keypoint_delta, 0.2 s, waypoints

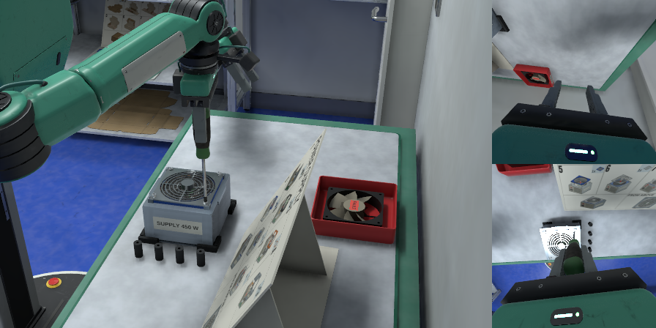R -81 533 1005, 1 100 0, -10 0 -99, 29. L 5 593 1362, 55 82 -17, 30 0 95, 50. Base. Camera 795, 0 52 86, 100 0 0

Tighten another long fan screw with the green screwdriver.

R500501500496500472504500529 L500500500 B500500500
